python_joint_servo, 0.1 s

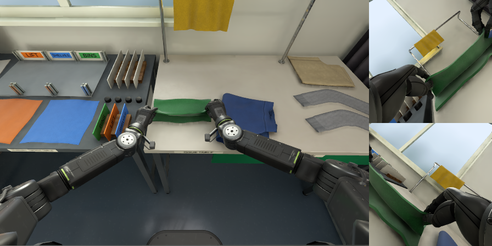R joints 40 36 -73 88 133 35 -75, 622 -102 840, 68 19 -71, 68 20 70, 0, tips 13 31 105, 18 41 105, 3 38 105, -10 38 103, -23 69 92. L joints 28 37 -60 88 125 27 -75, 603 135 817, 67 -20 -71, -68 20 -70, 0, tips 18 -57 96, 17 -71 108, 4 -32 102, -10 -56 103, -24 -58 92. Torso joints 729. Base. Head 0 53. Camera 128 0 1391, 60 0 -80, 0 -100 0
right.servo_j([0.705, 0.630, -1.278, 1.537, 2.330, 0.614, -1.312])
right.gripper.move(0.000)
right.move_thumb(0.013, 0.031, 0.105)
right.move_index(0.018, 0.041, 0.105)
right.move_middle(0.003, 0.038, 0.105)
right.move_ring(-0.010, 0.038, 0.103)
right.move_little(-0.023, 0.069, 0.092)
left.servo_j([0.491, 0.653, -1.043, 1.540, 2.176, 0.477, -1.309])
left.gripper.move(0.000)
left.move_thumb(0.018, -0.057, 0.096)
left.move_index(0.017, -0.071, 0.108)
left.move_middle(0.004, -0.032, 0.102)
left.move_ring(-0.010, -0.056, 0.103)
left.move_little(-0.024, -0.058, 0.092)
torso.move(0.729)
base.move(0.000, 0.000, 0.000)
head.move(-0.001, 0.921)

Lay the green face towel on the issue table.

right.servo_j([0.667, 0.619, -1.269, 1.514, 2.253, 0.614, -1.263])
right.gripper.move(0.001)
right.move_thumb(0.017, 0.063, 0.087)
right.move_index(0.015, 0.022, 0.095)
right.move_middle(0.004, 0.028, 0.099)
right.move_little(-0.023, 0.070, 0.092)
left.servo_j([0.447, 0.632, -1.017, 1.508, 2.061, 0.465, -1.225])
left.move_thumb(0.017, -0.064, 0.090)
left.move_index(0.018, -0.066, 0.108)
left.move_middle(0.004, -0.029, 0.100)
